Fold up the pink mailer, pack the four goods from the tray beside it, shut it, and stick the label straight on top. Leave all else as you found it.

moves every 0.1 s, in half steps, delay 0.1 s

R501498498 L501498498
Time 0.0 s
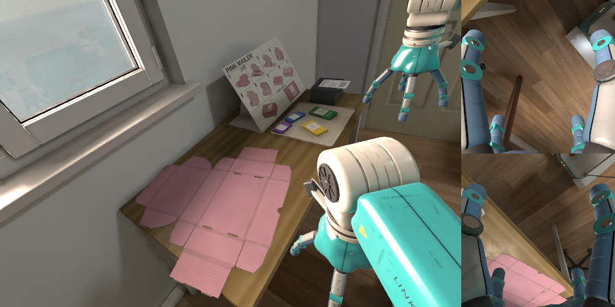C538 R585573366499600499452499412126t500427623i572500623m500572623r428500623e634530419 L523598287500600500549500587126t500573623i573500623m500427623r427500623e538554217

B499500505
B495500516
B490500533
R505494496 L505494496 B486500548
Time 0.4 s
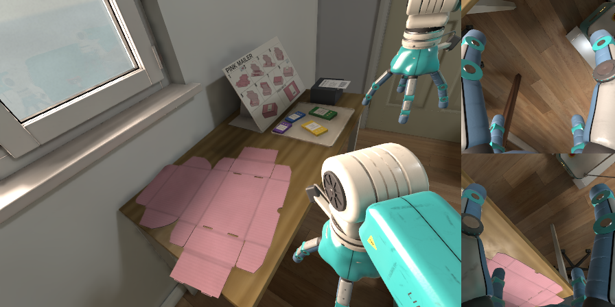C538 R584573362500600499456499410126t500427623i572500623m500572623r428500623e630530418 L525598280500600499545500589126t500573623i573500623m500427623r427500623e544554211

L502496497 B483502559
R498498499 L500498497 B481503567
B480505576
B480506578
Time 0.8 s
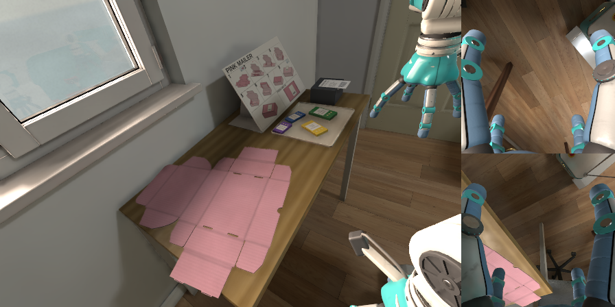C538 R583573347500600499471499404126t500427623i572500623m500572623r428500623e619530410 L537597258500600500531500595126t500573623i573500623m500427623r427500623e566554192

R500498500 B482508577
B486510572
B491512558
B497514540
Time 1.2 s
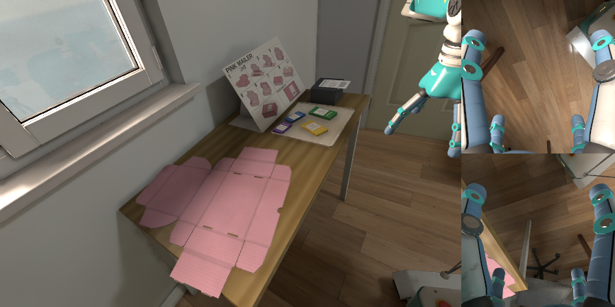C538 R583573335500600499483499401126t500427623i572500623m500572623r428500623e612530403 L549598241500600500518500598126t500573623i573500623m500427623r427500623e584554181

L499498502 B505515523
B514516511
R499498502 L498500503 B525517499
B536517492
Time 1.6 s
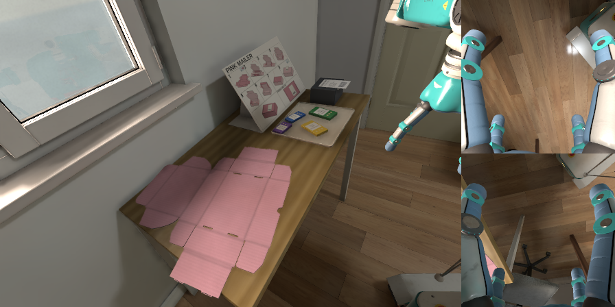C538 R576573326500600499493499400126t500427623i572500623m500572623r428500623e598530396 L552597229500600500508500600126t500573623i573500623m500427623r427500623e596554172

R499500504 B545516496
B552516499
B560516502
B564516504
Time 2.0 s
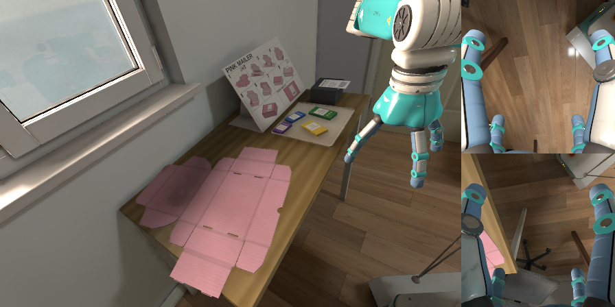C538 R554573324500600499499499400126t500427623i572500623m500572623r428500623e575530394 L535598225500600500503500600126t500573623i573500623m500427623r427500623e583554171

B567516505
B568516505
B568516504
B565516503
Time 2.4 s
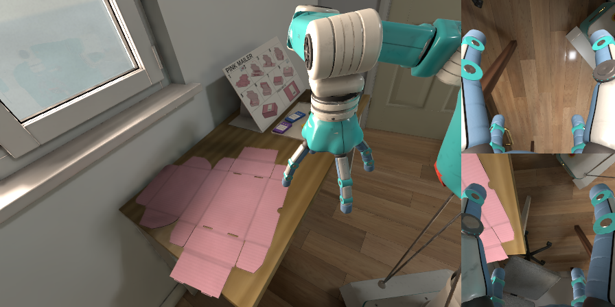C538 R522573316500600499507499400126t500427623i572500623m500572623r428500623e539530388 L512598216501600500494500600126t500573623i573500623m500427623r427500623e565554166

B559516501
B552516498
B545516494
L503496500 B536516490
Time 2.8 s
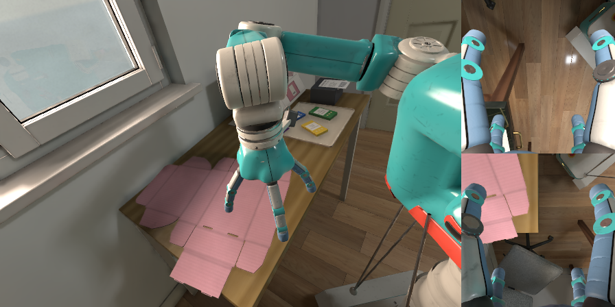C538 R497573308500600499514499401126t500427623i572500623m500572623r428500623e507530380 L493598207501600500488500599126t500573623i573500623m500427623r427500623e549554160

B525516486
B514517482
B505517476
B501517472
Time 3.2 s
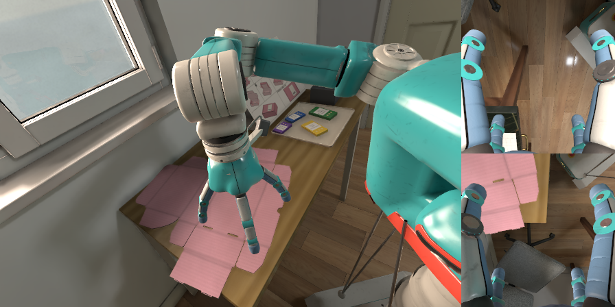C538 R488573306500600499514499401126t500427623i572500623m500572623r428500623e494530377 L485598205501600500487500599126t500573623i573500623m500427623r427500623e541554158

B500515475
B500514468
L499498502 B500513459
B500511450
